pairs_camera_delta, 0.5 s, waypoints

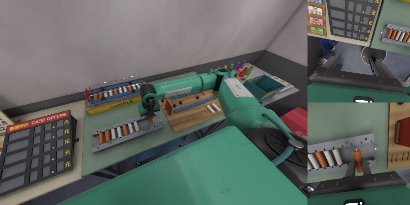R -27 92 630, 0 64 77, 93 -28 23, 20. L -494 159 260, 0 64 77, 93 -29 24, 110. Base. Head -22 50. Camera 1476, 0 -64 -77

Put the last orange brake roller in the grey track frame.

R: position x=-53 y=+34 z=+17 rotation rx=+0.1 ry=-0.2 rz=+0.1 grip=-9 | L: position x=+0 y=+0 z=+0 | base forward=+0 left=+0 turn_left=+0.0 | head pan=+0.1 tilt=+0.0
